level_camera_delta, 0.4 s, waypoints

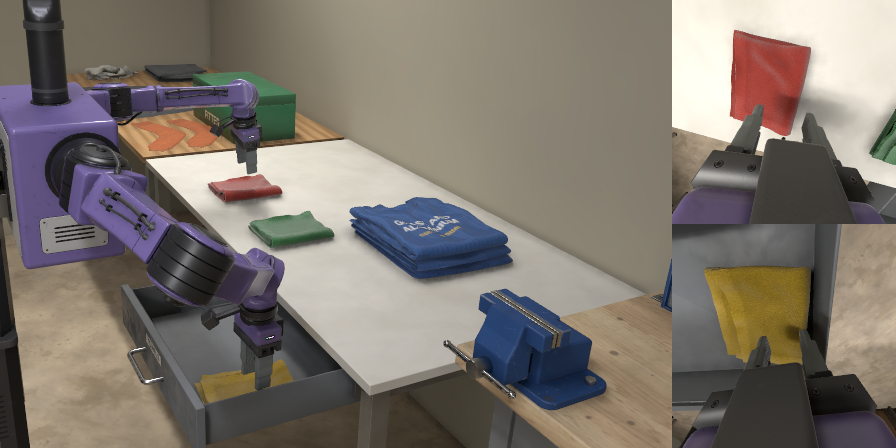R -112 782 1194, -2 100 4, 55 4 -84, 43. L -219 639 2027, 4 97 22, 48 17 -86, 57. Base. Camera 1546, 2 37 93, 100 -5 0

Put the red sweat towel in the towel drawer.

R500413513507499497500 L501502500500500500500 B500500500
